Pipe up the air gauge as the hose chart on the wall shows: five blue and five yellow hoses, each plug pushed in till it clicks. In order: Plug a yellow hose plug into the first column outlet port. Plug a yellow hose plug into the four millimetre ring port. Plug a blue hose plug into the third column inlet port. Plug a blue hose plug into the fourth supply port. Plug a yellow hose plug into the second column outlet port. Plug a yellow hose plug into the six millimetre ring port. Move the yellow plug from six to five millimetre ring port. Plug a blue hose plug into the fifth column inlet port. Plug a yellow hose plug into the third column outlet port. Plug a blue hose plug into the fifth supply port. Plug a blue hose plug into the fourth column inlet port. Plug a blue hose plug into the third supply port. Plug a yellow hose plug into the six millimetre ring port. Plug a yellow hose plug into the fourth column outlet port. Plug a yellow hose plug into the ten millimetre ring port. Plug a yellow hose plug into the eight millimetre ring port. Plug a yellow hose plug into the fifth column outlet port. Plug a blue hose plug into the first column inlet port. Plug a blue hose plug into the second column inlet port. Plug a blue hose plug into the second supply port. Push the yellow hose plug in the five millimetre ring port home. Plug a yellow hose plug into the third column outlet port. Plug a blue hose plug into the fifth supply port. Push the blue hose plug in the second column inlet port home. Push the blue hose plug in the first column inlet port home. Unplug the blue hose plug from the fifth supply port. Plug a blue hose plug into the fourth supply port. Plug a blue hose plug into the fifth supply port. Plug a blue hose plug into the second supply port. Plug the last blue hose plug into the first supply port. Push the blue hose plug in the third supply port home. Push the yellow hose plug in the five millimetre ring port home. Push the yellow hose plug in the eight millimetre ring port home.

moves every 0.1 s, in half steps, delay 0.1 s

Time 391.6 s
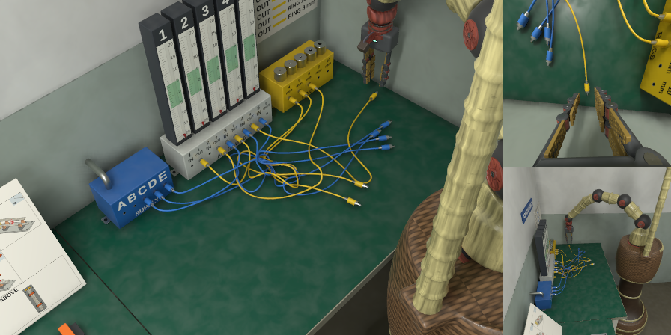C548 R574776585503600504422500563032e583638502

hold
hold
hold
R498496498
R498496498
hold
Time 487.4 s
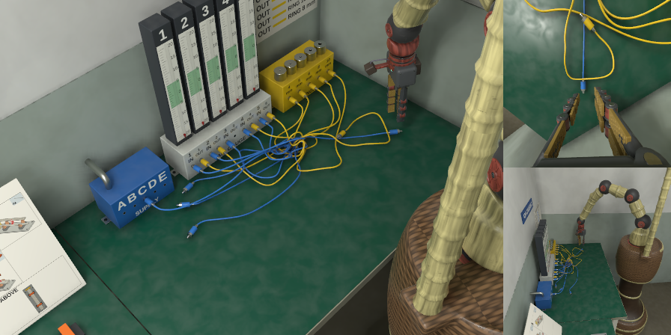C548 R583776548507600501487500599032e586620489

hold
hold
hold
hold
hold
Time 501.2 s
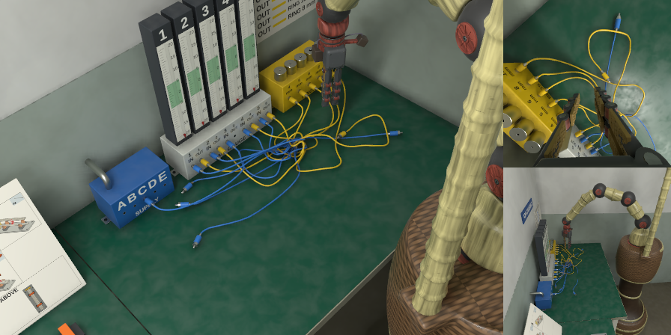C548 R537766557497600499525500403032e564623488

R530506451498438502500
R526510456498446502500
R523516460498458500500
R518524469498472500500
R511532480500486500500
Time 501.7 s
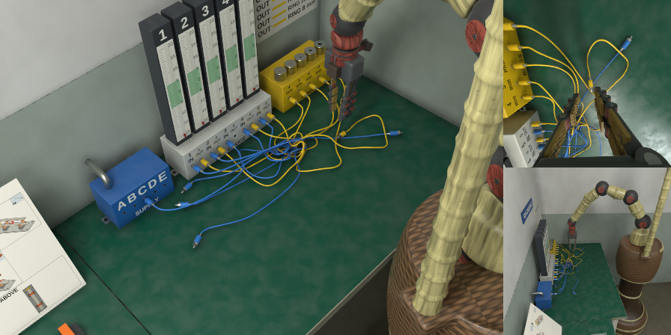C548 R543770545497600496568500427032e567619485

R507534491500496500500
R503520495
hold
hold
hold
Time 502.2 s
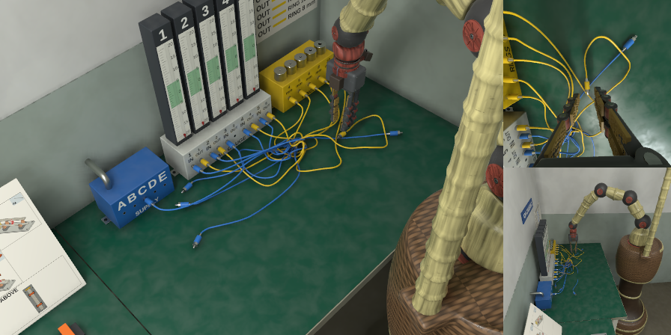C548 R544776544497600496571499429032e567622487

R511514507496500503487
R518534514493498507500
R521548517491496509500
R518550516493498509500
R513544506
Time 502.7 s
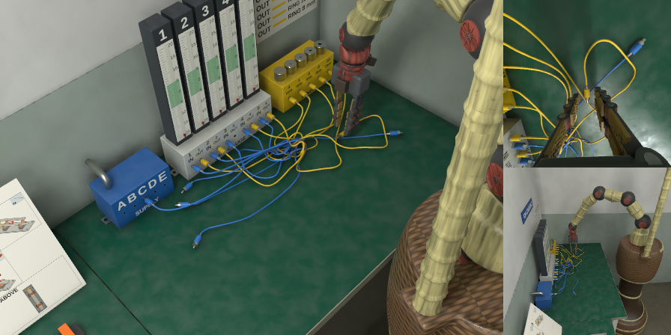C548 R547784546492599490572499431031e570629492

R506530499
R502512498
hold
Re494508515
hold
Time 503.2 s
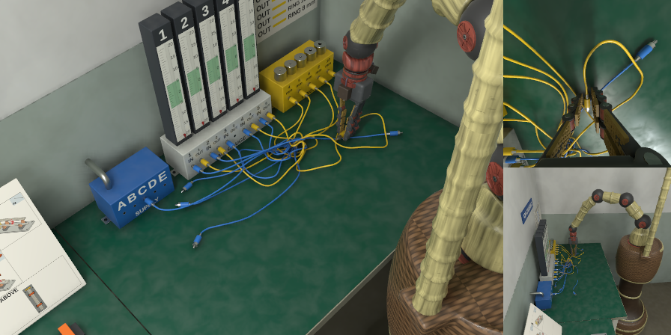C548 R548790547491599490572500431019e571635495

hold
hold
hold
hold
hold
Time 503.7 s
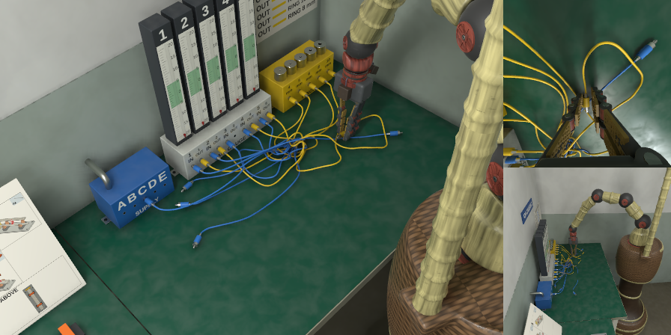C548 R548790547491599490572500431019e571635495

hold
hold
R500498500
R498498502500500500481
hold
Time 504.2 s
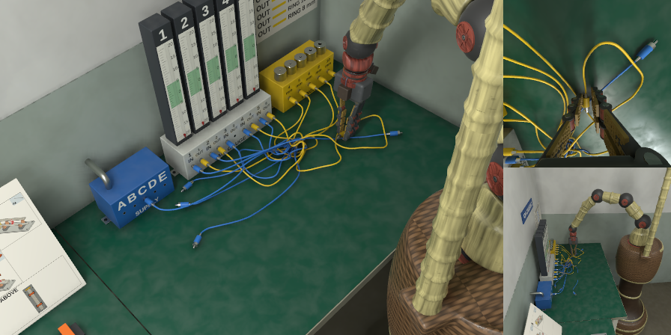C548 R548790547491599490572500431019e571635495

hold
R502498500
hold
hold
hold
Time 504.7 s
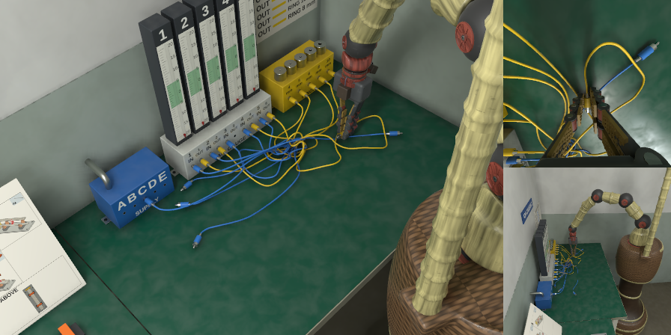C548 R548790548491599490572500431013e570636496

hold
hold
hold
hold
hold
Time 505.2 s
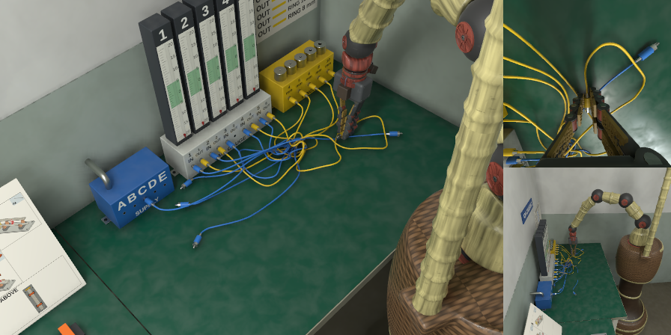C548 R548790548491599490572500430012e571636496

R502498498
hold
hold
hold
hold
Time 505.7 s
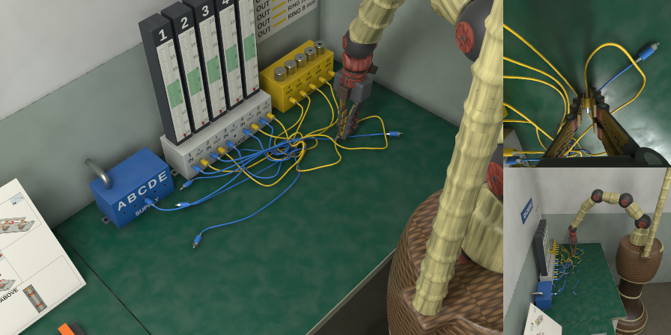C548 R548790548491599490572500430012e571636496

hold
hold
hold
hold
hold
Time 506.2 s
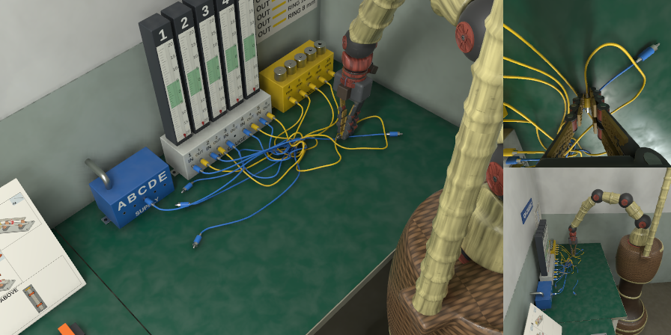C548 R548790548491599490572500430012e571636496

hold
hold
hold
hold
hold
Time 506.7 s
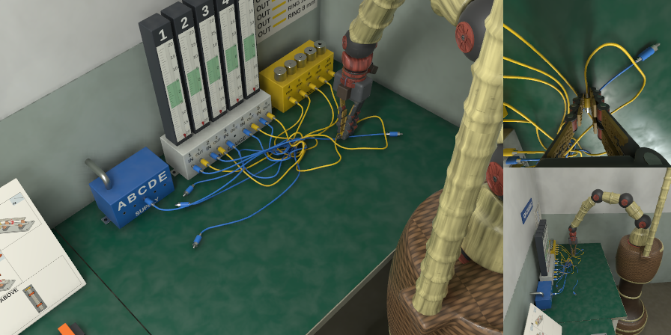C548 R548790548491599490572500430012e571636496

R497472496
R493444495500502500500
R490412497502510500500
R489396493500520500500
R483388492500532498500
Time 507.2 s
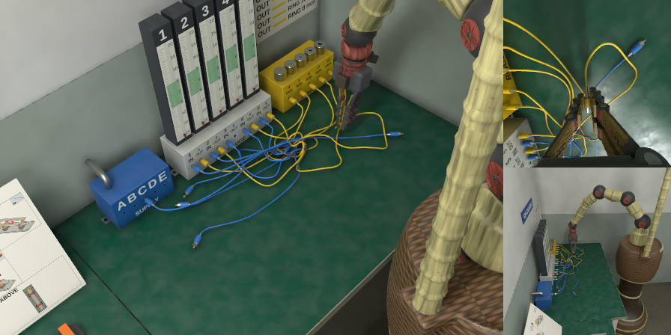C548 R546777547491599492568500427012e571627492

R473396492500540498500
R454412486500544498500
R437430481500546498500
R422454475501548496500
R413474472501550496500
